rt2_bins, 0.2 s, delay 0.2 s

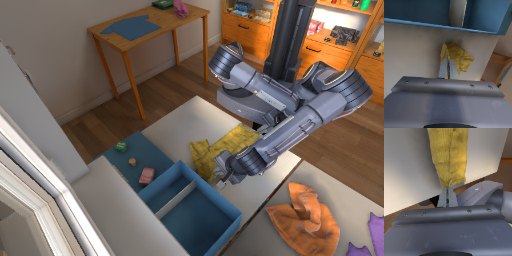R 271 66 75, -13 -55 -83, -19 -81 56, 3. L 549 1 76, -12 -55 -83, -19 -81 56, 4. Base. Camera 977 216 814, -55 -41 -72, -54 84 -6

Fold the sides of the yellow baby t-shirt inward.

0 130 137 119 127 128 130 253 130 136 118 128 128 128 251 128 128 128
